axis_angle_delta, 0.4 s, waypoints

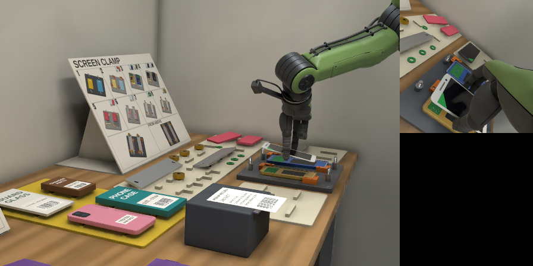R 200 -433 73, -1 -2 -100, -62 -78 3, 57, tips 15 9 125, 24 81 126, 7 82 125, -10 43 57. Base. Camera 815 570 345, -35 -91 -20, -93 35 4

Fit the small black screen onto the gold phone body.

position: 0.0 0.1 -0.9; rotation: -0.11 -0.16 -0.98 2.5; gripper: 4.1; thumb: 0.1 1.1 -0.1; index: 0.0 -0.5 0.0; middle: -0.1 -0.5 -0.1; ring: 0.0 0.0 -0.1
base: 0.0 0.0 0.0
